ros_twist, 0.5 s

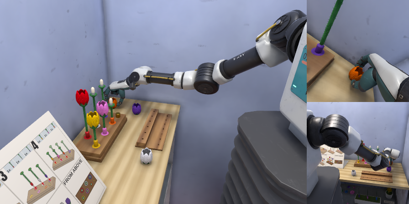R 568 -596 37, 27 -6 -96, 93 -22 27, 41, tips 15 19 124, 24 75 126, 6 75 125, -10 40 63, -21 39 57. Base. Camera 413 431 597, -4 -88 -48, -100 3 3

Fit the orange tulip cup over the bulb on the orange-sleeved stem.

twist: {linear: {x: -0.009, y: 0.018, z: 0.071}, angular: {x: 0.00, y: 0.00, z: -0.02}}
gripper: {position: 0.036}
thumb: {thumb_x: 0.000, thumb_y: 0.000, thumb_z: 0.000}
index: {index_x: 0.000, index_y: 0.000, index_z: 0.000}
middle: {middle_x: 0.000, middle_y: 0.000, middle_z: 0.000}
ring: {ring_x: 0.000, ring_y: 0.000, ring_z: 0.000}
little: {little_x: 0.000, little_y: 0.000, little_z: 0.000}
cmd_vel: {linear: {x: 0.000, y: 0.000}, angular: {z: 0.000}}
